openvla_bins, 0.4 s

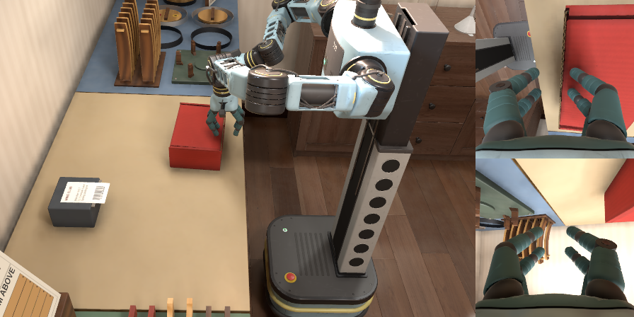R -76 -294 1622, -84 23 50, -26 63 -73, 33, tips 18 -25 131, 19 25 131, -19 25 131, -19 -25 131. L -36 -94 1454, 4 76 65, -100 0 7, 44, tips 19 30 132, 19 -30 131, -19 -30 131, -19 29 132. Base. Camera 1803, 5 -75 -66

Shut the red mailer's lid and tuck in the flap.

129 128 128 128 128 128 75 128 128 128 128 128 128 128 128 128 128 128 128 128 117 117 129 127 129 88 128 124 127 128 132 127 128 131 128 128 123 127 128 128 128
